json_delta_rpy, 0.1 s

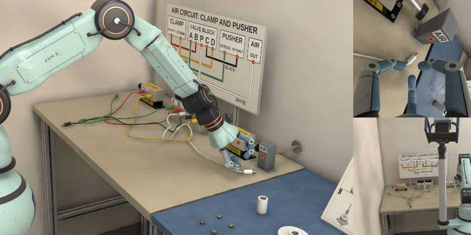R 668 -196 41, 52 -28 -80, -4 -95 30, 28, tips 0 -22 133, 19 11 132, -19 11 132. Base. Camera -275 -1205 671, 53 78 -34, 83 -55 4

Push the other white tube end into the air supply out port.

{"arm": {"position": {"x": 6.3, "y": -3.2, "z": -6.1}, "rotation": {"roll": 0.0, "pitch": 0.0, "yaw": 0.5}}}
